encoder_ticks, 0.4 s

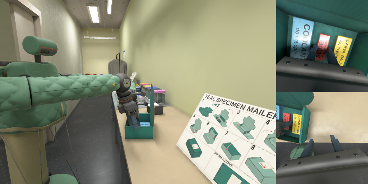R joints 100 58 -97 109 90 -76 19, 787 -288 126, 22 14 -97, 54 -84 0, 55. L joints 87 21 -91 100 71 -87 87, 784 -80 19, 26 3 -97, 13 -99 0, 32. Torso joints 579. Base. Camera 918 -970 404, -15 97 -17, 99 15 -1
3189,2702,947,3287,3076,1188,2263,55,3032,2283,1011,3180,2855,1059,3039,32,579,0,0,2048

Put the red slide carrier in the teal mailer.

3188,2702,948,3287,3076,1187,2263,40,3032,2283,1010,3180,2854,1058,3039,47,578,0,0,2048
